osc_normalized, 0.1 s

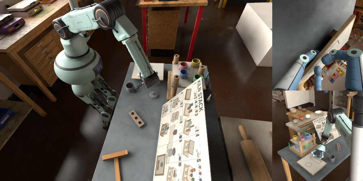R 457 -49 18, -17 70 -70, -16 68 72, 10, tips 0 0 147, 17 9 109, -17 10 108. Base. Camera 559 -726 705, -18 62 -76, 98 18 -9

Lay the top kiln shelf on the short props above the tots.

[0.000, 0.032, 0.000, 0.062, 0.010, -0.006, 0.87, 0.000, 0.000, 0.000, 0.000, 0.000, 0.000, 0.000, 0.000, 0.000, 0.000, 0.000, 0.000]
